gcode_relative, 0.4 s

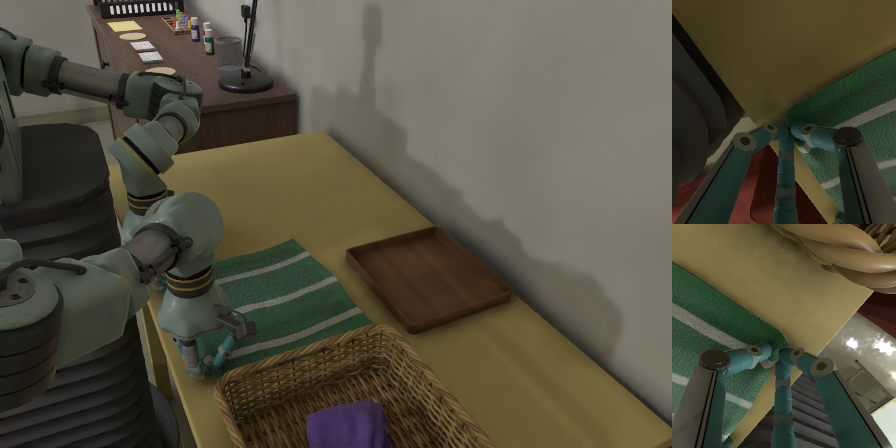R 287 -379 15, 0 0 -100, -100 -6 0, 7, tips 0 -24 145, 4 0 147, -6 2 147. L 271 -161 15, 0 0 -100, 100 6 0, 3, tips 0 18 144, 6 0 146, -4 2 147. Base. Camera 192 -984 634, 37 76 -53, 91 -42 3

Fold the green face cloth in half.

T1 G91 G1 X7.9 Y0.2 Z10.6 A0.0 B0.0 C0.0 S22.2
T1 M100 (thumb) 0.0 5.8 -3.4
T1 M100 (index) -5.4 -3.2 -6.7
T1 M100 (middle) 6.1 -2.9 -6.7
T2 G91 G1 X7.5 Y0.7 Z9.8 A0.0 B0.0 C0.0 S22.4
